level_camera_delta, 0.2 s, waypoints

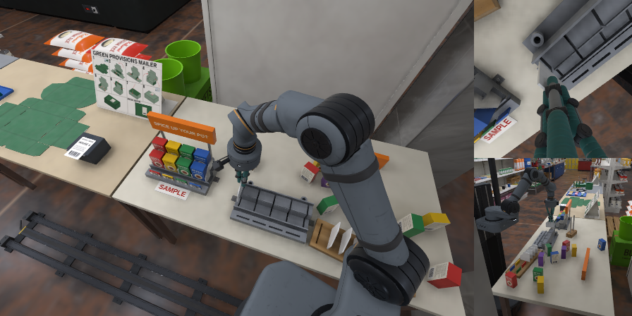R 21 665 385, 0 100 0, 95 0 -32, 9. Base. Camera 817, 0 81 59, 100 0 0

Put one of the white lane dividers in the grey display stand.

R503504501500500500498
